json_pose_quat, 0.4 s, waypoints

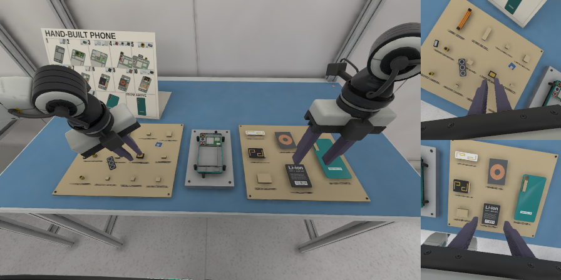R 400 -248 99, 0 1 -100, 1 -100 -1, 66. L 429 237 57, 25 -1 -97, 61 -77 16, 17. Base. Head 2 50. Camera 147 3 457, 65 2 -76, 3 -100 0
{"right": {"position": [0.400, -0.248, 0.099], "rotation": [0.004, -1.000, -0.007, 0.001], "gripper": 0.066}, "left": {"position": [0.429, 0.237, 0.057], "rotation": [0.045, 0.934, 0.333, 0.120], "gripper": 0.017}, "base": [0.000, 0.000, 0.000], "head": [0.035, 0.865]}

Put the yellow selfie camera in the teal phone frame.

{"right": {"rotation": [0.003, -1.000, -0.007, 0.001]}, "left": {"position": [0.391, 0.343, 0.052], "rotation": [0.021, 0.975, 0.106, 0.193]}}
